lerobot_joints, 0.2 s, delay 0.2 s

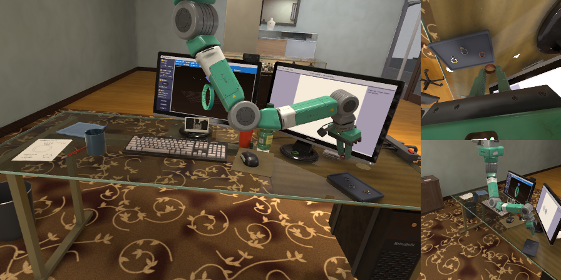R joints -144 32 -45 84 29 -86 -15, -596 21 108, -33 -16 -93, 44 -90 0, 23. Torso joints 214. Base. Camera -103 968 528, 2 -92 -40, -100 -5 7
{"j1.pos": -143.7, "j2.pos": 32.2, "j3.pos": -44.6, "j4.pos": 83.9, "j5.pos": 28.5, "j6.pos": -86.1, "j7.pos": -14.7, "grip.pos": 21, "t1.pos": 214.2, "forward.pos": 0.0, "left.pos": 0.0, "turn_left.pos": 0.0}

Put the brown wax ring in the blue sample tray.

{"j1.pos": -146.9, "j2.pos": 38.6, "j3.pos": -41.0, "j4.pos": 69.3, "j5.pos": 27.6, "j6.pos": -77.6, "j7.pos": -7.6, "grip.pos": 20, "t1.pos": 214.2, "forward.pos": 0.0, "left.pos": -0.1, "turn_left.pos": 0.0}
